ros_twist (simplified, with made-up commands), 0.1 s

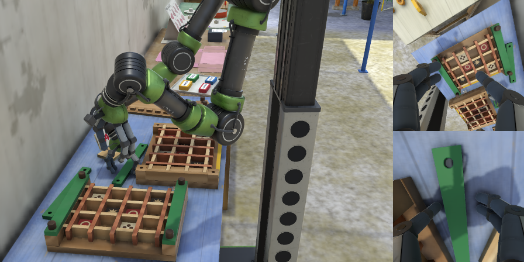R 489 -27 19, 0 -1 -100, 96 -27 0, 60, tips 0 -39 145, 12 38 146, -12 38 147. L 439 391 351, 3 2 -100, 76 -64 1, 59, tips 0 39 146, 12 -38 147, -12 -38 147. Base. Camera 261 1351 914, -3 -88 -47, -100 3 1

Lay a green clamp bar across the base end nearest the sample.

right_twist: {linear: {x: 0.000, y: 0.000, z: 0.000}, angular: {x: 0.00, y: 0.00, z: 0.00}}
right_gripper: {position: 0.061}
right_thumb: {thumb_x: 0.000, thumb_y: 0.000, thumb_z: 0.000}
right_index: {index_x: 0.000, index_y: 0.000, index_z: 0.000}
right_middle: {middle_x: 0.000, middle_y: 0.000, middle_z: 0.000}
left_twist: {linear: {x: 0.000, y: 0.000, z: 0.000}, angular: {x: 0.00, y: 0.00, z: 0.00}}
left_gripper: {position: 0.060}
left_thumb: {thumb_x: 0.000, thumb_y: 0.000, thumb_z: 0.000}
left_index: {index_x: 0.000, index_y: 0.000, index_z: 0.000}
left_middle: {middle_x: 0.000, middle_y: 0.000, middle_z: 0.000}
cmd_vel: {linear: {x: 0.000, y: 0.000}, angular: {z: 0.00}}
